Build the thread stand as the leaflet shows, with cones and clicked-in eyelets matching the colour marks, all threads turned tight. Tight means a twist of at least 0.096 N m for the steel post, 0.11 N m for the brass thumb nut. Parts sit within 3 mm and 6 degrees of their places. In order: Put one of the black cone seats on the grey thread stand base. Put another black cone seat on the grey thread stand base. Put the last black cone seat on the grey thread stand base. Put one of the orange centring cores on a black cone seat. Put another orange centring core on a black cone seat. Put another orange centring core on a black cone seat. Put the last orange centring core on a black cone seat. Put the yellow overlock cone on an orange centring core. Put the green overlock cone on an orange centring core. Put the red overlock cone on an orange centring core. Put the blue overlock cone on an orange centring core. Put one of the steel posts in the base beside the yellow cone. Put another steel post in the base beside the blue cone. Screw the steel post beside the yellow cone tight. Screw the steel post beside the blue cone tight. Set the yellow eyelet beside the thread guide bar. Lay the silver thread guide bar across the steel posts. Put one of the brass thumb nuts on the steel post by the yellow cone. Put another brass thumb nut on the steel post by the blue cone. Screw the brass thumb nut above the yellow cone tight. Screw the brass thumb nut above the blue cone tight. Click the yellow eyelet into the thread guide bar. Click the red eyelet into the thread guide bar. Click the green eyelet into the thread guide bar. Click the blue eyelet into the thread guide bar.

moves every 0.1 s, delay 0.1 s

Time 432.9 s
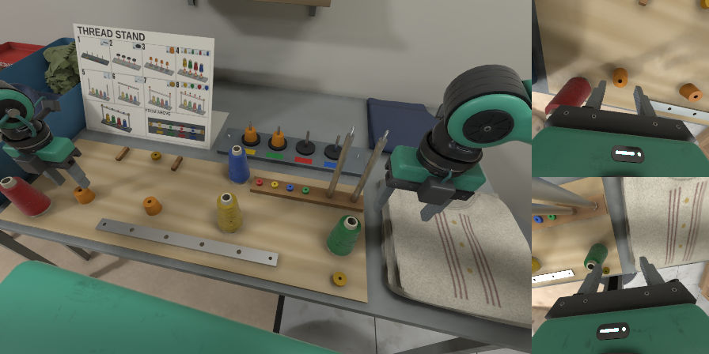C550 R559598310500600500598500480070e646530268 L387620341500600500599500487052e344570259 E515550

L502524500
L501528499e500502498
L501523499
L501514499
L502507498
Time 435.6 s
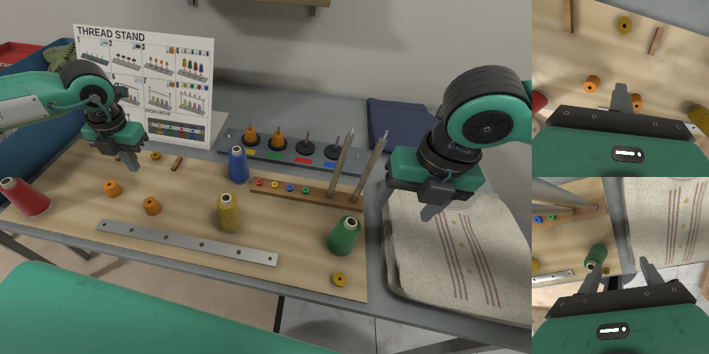C550 R558599310500600500598500480070e645530268 L420617352499600500599501486000e353554291 E515550

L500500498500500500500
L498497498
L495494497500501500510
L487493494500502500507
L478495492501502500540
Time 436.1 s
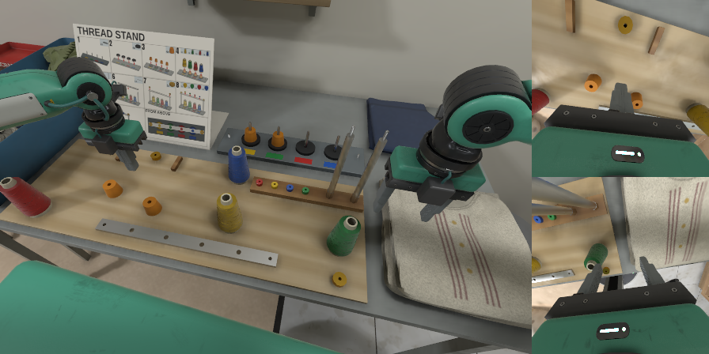C550 R558599310500600500598500480070e645530268 L418616351500600500599500485010e351555288 E515550

L472499490501502500540
L471502489500503500540
R501501499 L476506491499503500520
L483510494
L490510496500501501500
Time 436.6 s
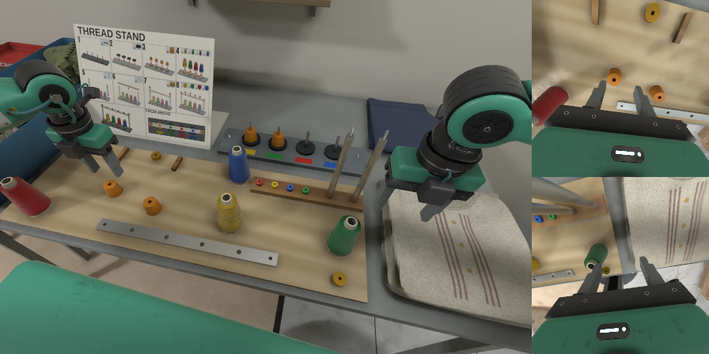C550 R559599310500600500598500480070e646530268 L404617347501600500598499480052e347562275 E515550

L496508497
L500505498
L501502499
L501501499
hold
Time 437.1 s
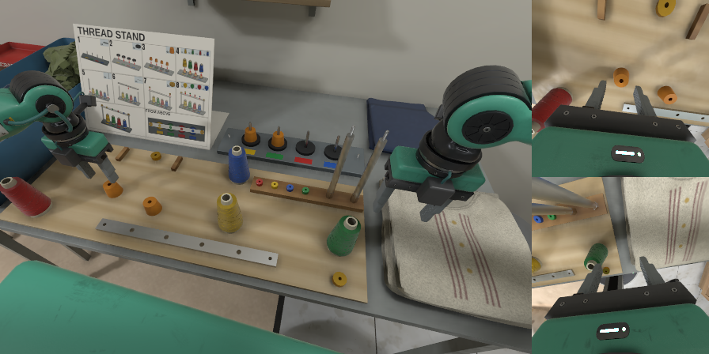C550 R559599310500600500598500480070e646530268 L402620346500600500598500479052e346562273 E515550

L501500499
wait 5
L501500498
hold
hold
hold
L501508499
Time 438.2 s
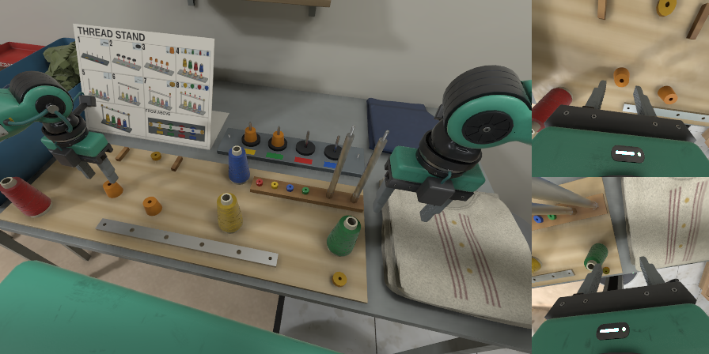C550 R558599310500600500598500480070e646530268 L402620346500600500598500479052e346562273 E515550

L502517499
L502524499
L502528499
L502523499
L501515499
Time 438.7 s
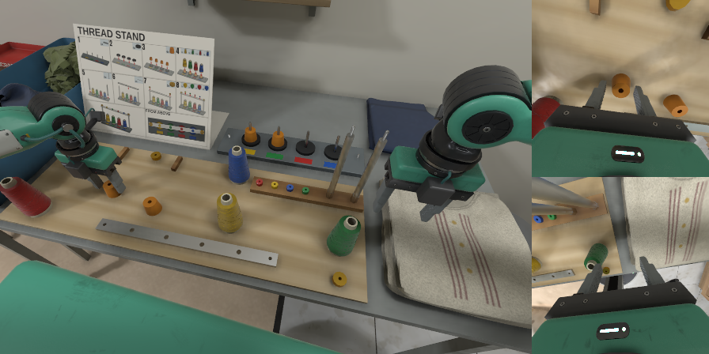C550 R558599310500600500598500480070e646530268 L402632346500600500598500479052e347562275 E515550

L501507499
hold
hold
L501500499500500500460
L501500499500500500460
